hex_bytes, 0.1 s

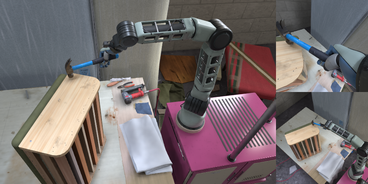R -134 644 766, -24 90 -36, -55 18 81, 0, tips 10 43 100, 17 39 103, 3 45 104, -10 42 100, -23 48 91. Camera 1167, 4 73 69, 100 -5 0

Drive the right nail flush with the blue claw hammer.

8507EB77480287D7E9FFF800800800800800800800800800800800800800800800
